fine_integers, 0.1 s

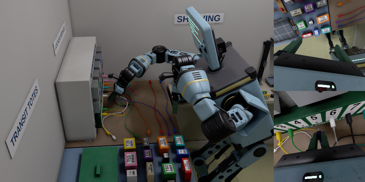R 686 -221 92, 57 0 -82, -2 -100 -1, 13. L 356 214 334, 0 -1 -100, -48 -88 0, 110. Base. Camera 626 1227 1056, -6 -84 -53, -100 8 -1
68605,-22126,9173,-29943,336,-9436,1347,35632,21408,33432,30395,-7736,2,11000,0,0,0

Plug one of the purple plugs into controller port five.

69204,-22173,9174,-29949,351,-9426,46,35627,21414,33419,30409,-7709,7,11000,23,0,6
